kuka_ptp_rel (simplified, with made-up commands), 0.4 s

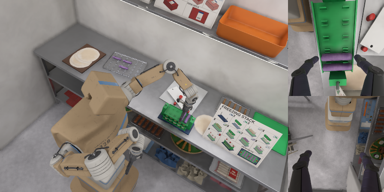R joints 136 -1 -103 107 -62 39 113, 283 -34 242, 0 0 -100, 0 100 0, 126, tips 0 -74 146, 0 74 147. L joints -42 132 13 93 -50 28 33, 374 507 112, 0 0 -100, 1 100 0, 96, tips 0 58 146, 0 -55 147. Torso joints 531. Base. Camera 480 -457 1414, -26 57 -78, 85 52 9

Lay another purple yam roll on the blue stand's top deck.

L: PTP_REL {A1 7.11, A2 2.52, A3 -1.29, A4 -0.53, A5 -4.70, A6 5.79, A7 -1.90}
L: GRIP(104.1)
L: SET_thumb({thumb_x 0.0, thumb_y -1.0, thumb_z 0.1})
L: SET_index({index_x 0.0, index_y 1.0, index_z 0.2})
